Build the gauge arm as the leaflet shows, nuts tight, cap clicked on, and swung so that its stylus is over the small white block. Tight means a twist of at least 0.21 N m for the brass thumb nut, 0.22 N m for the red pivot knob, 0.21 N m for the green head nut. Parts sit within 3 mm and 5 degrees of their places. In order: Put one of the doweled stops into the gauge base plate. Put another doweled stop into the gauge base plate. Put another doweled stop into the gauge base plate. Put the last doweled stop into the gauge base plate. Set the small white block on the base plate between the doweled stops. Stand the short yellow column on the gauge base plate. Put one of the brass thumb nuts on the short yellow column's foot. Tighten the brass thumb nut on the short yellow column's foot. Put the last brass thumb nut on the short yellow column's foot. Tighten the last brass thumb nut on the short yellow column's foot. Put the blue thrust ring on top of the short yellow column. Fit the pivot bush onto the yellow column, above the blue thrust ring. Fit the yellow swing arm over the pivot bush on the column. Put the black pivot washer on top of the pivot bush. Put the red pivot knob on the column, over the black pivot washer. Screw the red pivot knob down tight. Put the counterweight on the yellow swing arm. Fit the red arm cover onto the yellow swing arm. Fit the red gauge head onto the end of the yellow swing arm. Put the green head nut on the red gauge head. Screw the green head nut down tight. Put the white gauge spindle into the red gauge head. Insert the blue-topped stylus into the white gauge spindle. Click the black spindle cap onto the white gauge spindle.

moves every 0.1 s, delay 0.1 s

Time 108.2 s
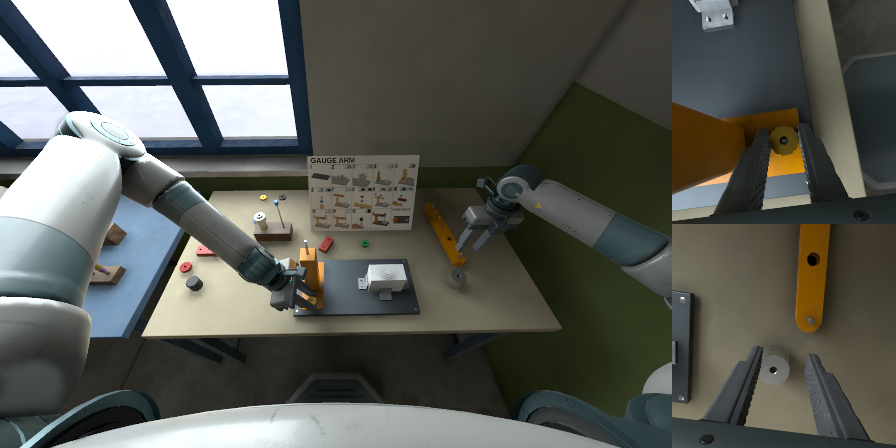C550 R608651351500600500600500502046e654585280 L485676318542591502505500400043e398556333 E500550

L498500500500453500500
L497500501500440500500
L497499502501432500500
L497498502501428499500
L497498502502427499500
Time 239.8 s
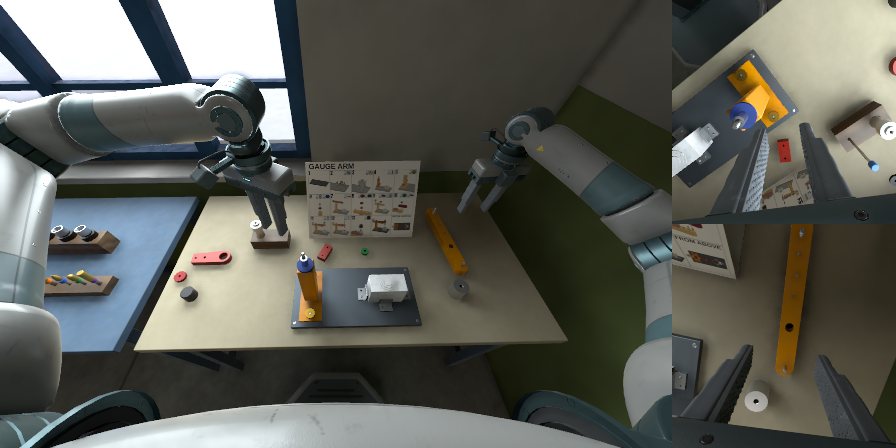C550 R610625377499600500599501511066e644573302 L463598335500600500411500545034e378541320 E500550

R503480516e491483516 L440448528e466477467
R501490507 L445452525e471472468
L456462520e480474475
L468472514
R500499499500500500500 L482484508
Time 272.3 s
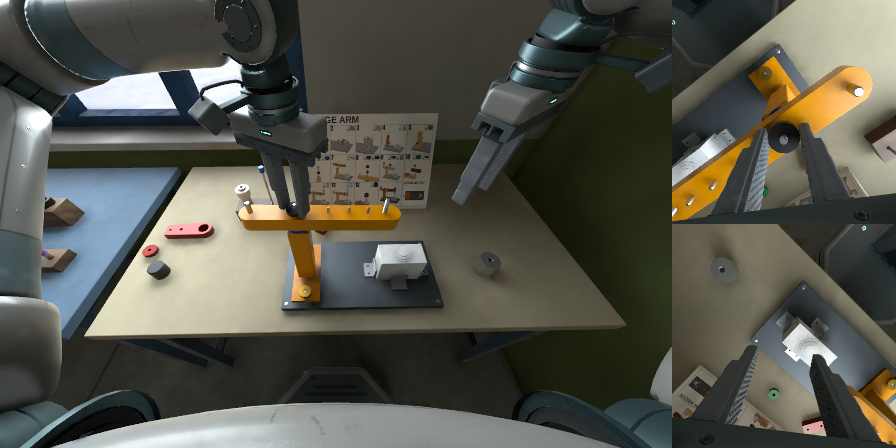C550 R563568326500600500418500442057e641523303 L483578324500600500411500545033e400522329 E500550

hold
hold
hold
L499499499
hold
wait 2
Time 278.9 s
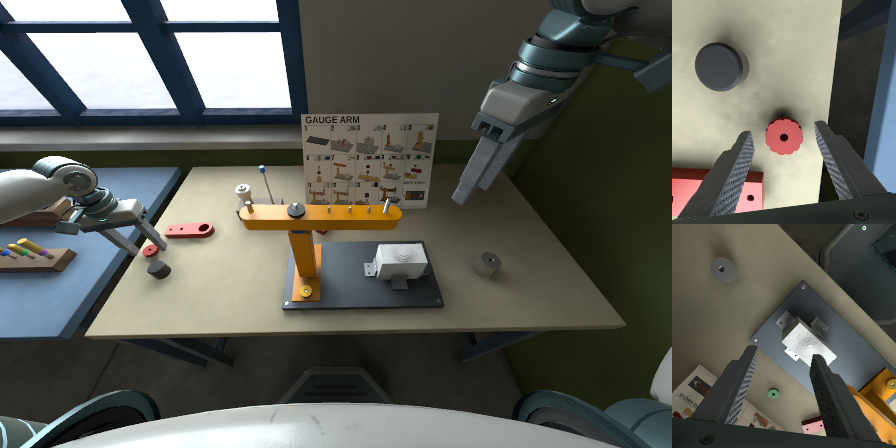C550 R563568326501600500418500442057e642523304 L366641342500600500403500477066e340556263 E500550

hold
hold
hold
L501499499500500500460
L501498499500500500460
L501498499500500500460
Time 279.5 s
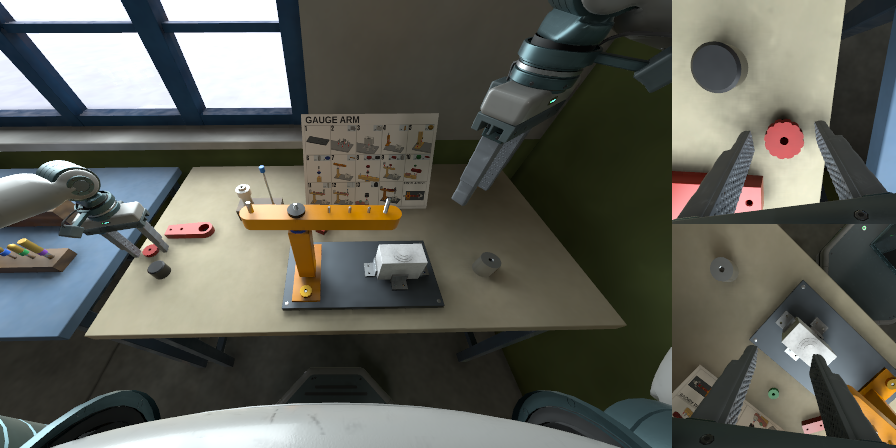C550 R563568326501600500418500442057e642523304 L366642342500600500403500477055e340556263 E500550

L501498499500500500490
L501497499500500500490
L501491499500500500490
L503483500
L515470501500497501500
L530459501500495501500
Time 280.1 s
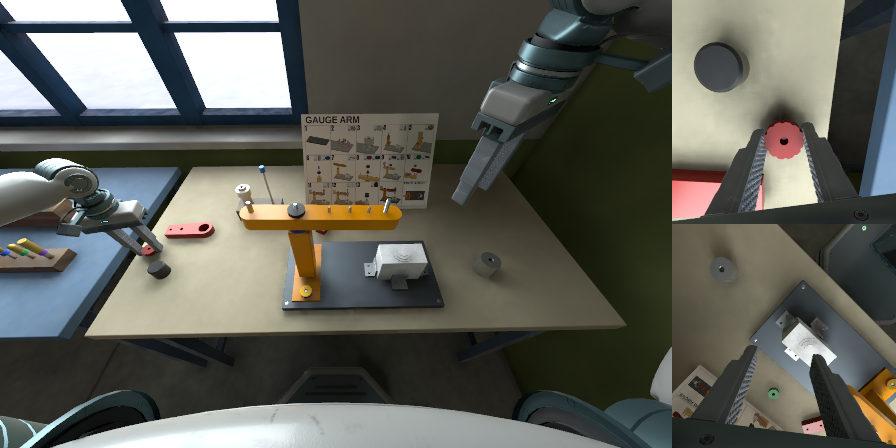C550 R563568326501600500418500442057e642523304 L366640342501600500403501477039e340556262 E500550

L549454503500491500500
L562454503500489500500
L570455504499487500500e512490538
Re500499500 L574456504499487500500e516488544
L575456504499487499500e519485547
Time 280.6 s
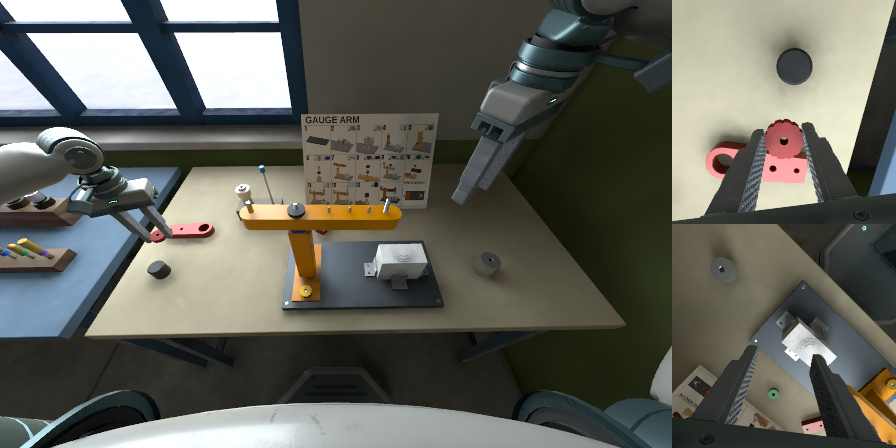C550 R563568326501600500418500442057e642523304 L384624344500600501406500466039e342553269 E500550

L575457503500487499500
L574456503500487499500
L575456504500486500500
L575456504500486500500
L575456503500486500500
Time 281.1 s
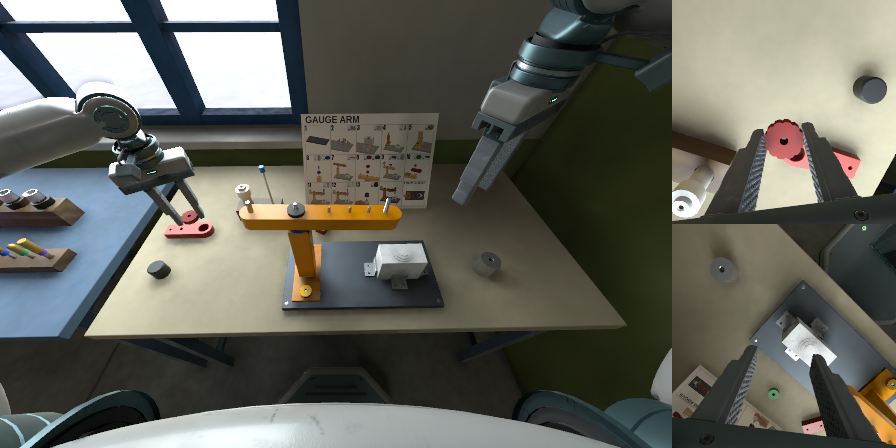C550 R563568326501600500418500442057e642522304 L413607346500600501414500449039e350547289 E500550

L575456501500487499500e544471553
L575456498500487499500
L574456493500487499500
L573456488500486499500
L571456482500486499500
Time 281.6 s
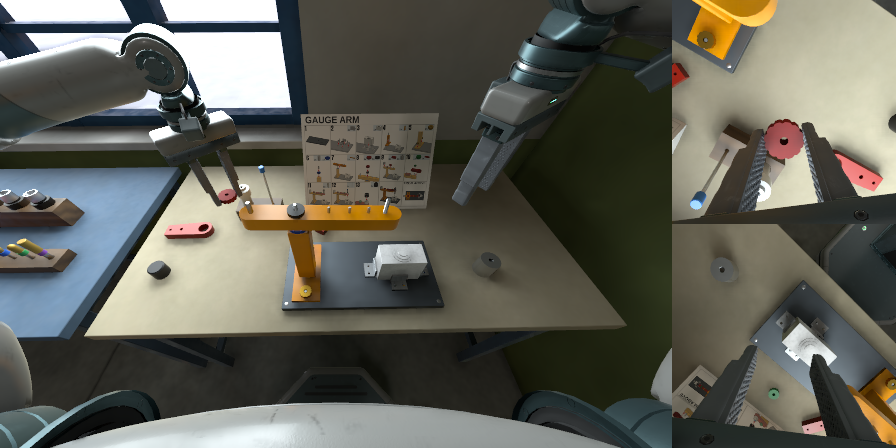C550 R563568326501600500418500442057e641522303 L443590346500600500425500434039e368536310 E500550

L570457475500486499500
L566458466500486499500
L562461457500487500500
L556465453499488500500
L549473455499489500500e542462509
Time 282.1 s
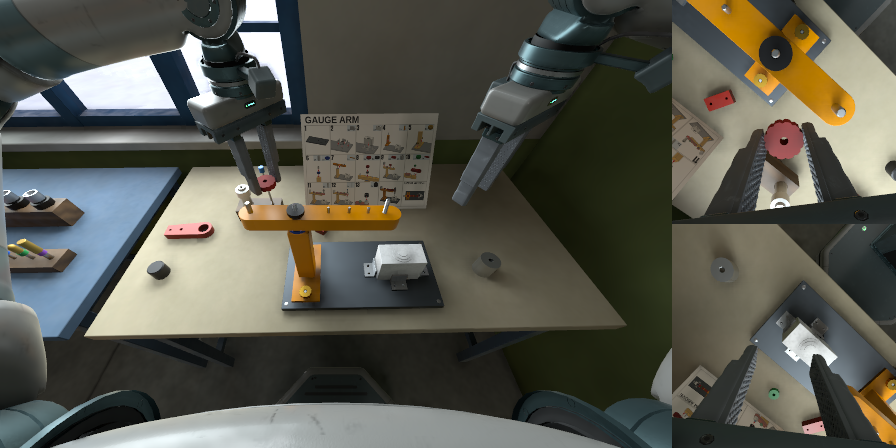C550 R563568325500600500418500442057e641522303 L470573336500600501439501421039e388521322 E500550

L534489467499492499500e529477506
L519504481
L506510491
hold
hold
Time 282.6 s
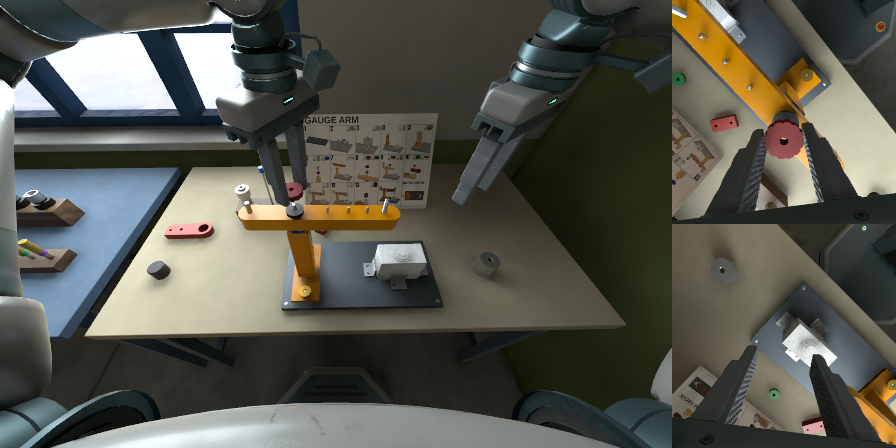C550 R563568326500600500418500442057e641522303 L484569325500600500447500415039e400512325 E500550

hold
hold
hold
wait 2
L498500499
L497500499
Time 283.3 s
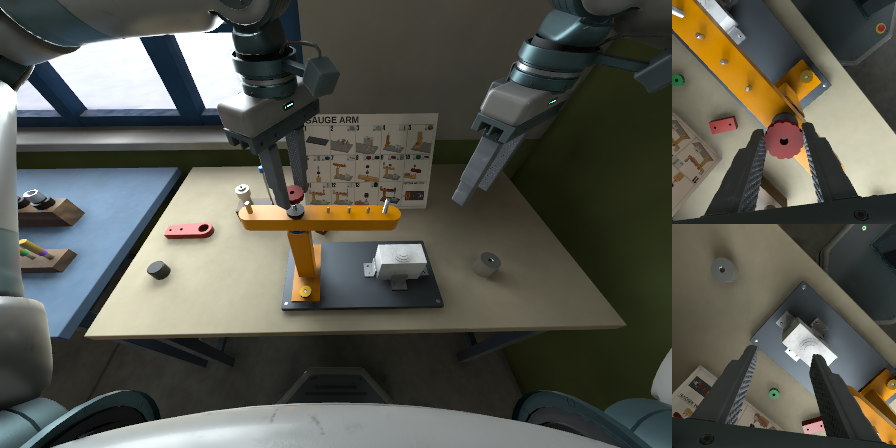C550 R563568326500600500418500442057e641522303 L484569324500600500448500415039e400512325 E500550

hold
hold
L499499499
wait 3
L500500499
L500502499
L500504498
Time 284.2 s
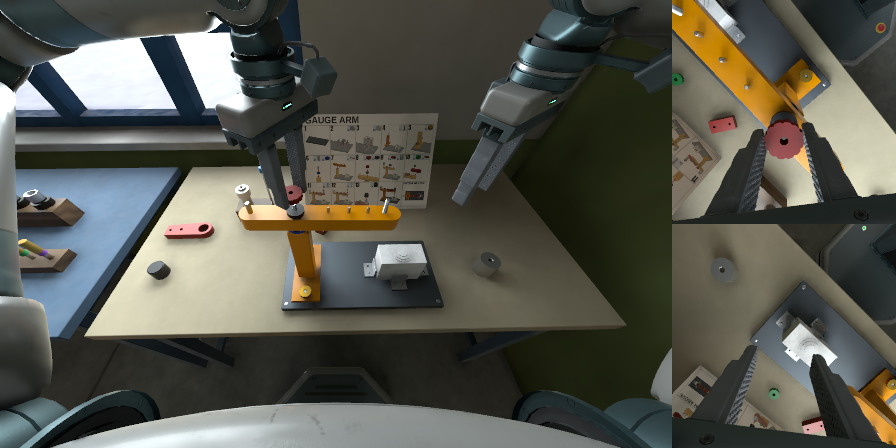C550 R563568326500600500418500442057e641522303 L483570325500600500448500415039e399512325 E500550

L500506498
L500506498
L500507499
L500507499
L500507499
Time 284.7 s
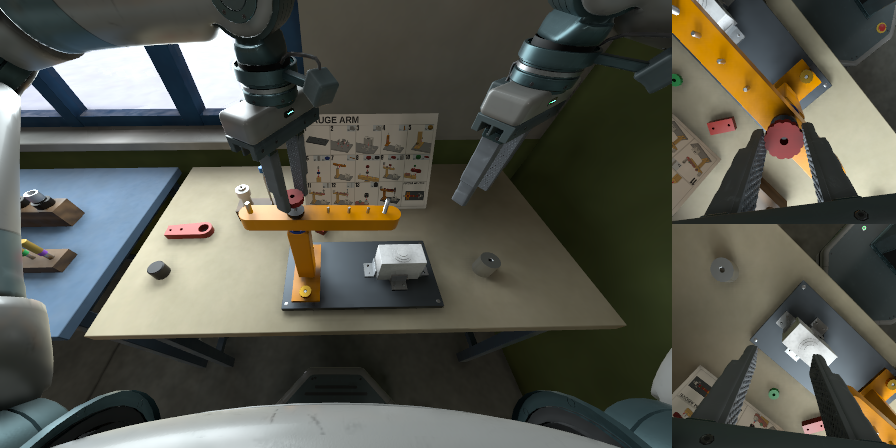C550 R563568326500600500418500442057e641522303 L484572324500600500448500415039e399514326 E500550

L500507499
L499506499
L499505499
L499503499
hold
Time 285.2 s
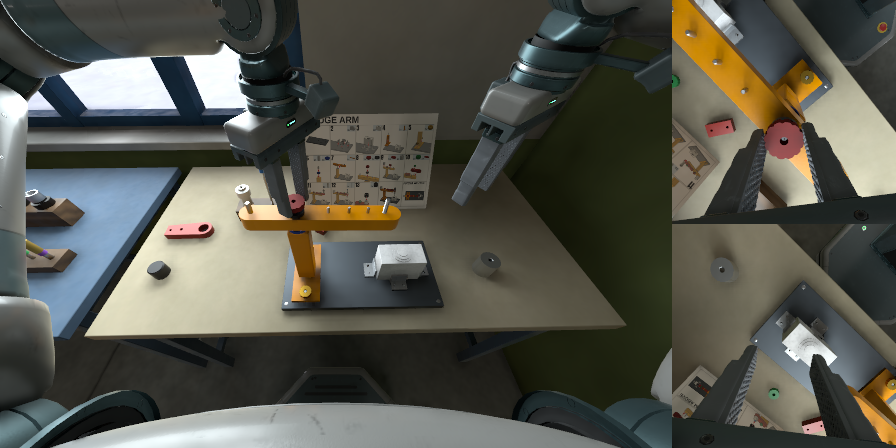C550 R563568326500600500418500442057e641522303 L484575324500600500447500415039e399515327 E500550

hold
L499499499
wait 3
L499500499501507500508
L500501500501517500500
L500501500501534500500
